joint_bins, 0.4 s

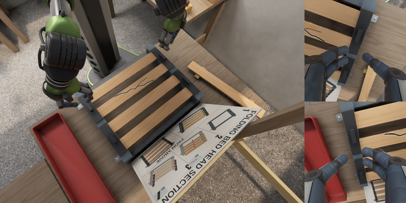R joints 44 -9 105 -35 -86 -106, 288 -493 189, 3 6 -100, 47 88 6, 26, tips 0 -22 145, 12 21 146, -12 21 146. L joints -46 22 65 -28 -109 -57, 443 -104 181, -3 -8 -100, 15 99 -9, 25, tips 0 22 146, 12 -20 147, -12 -20 147. Torso joints 834. Base. Camera 592 -565 724, -14 34 -93, 88 48 4

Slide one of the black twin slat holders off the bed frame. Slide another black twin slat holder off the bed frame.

135 121 137 134 137 111 52 128 128 128 128 128 128 128 128 128 126 117 149 123 135 100 52 128 128 128 128 128 128 128 128 128 128 128 128 128
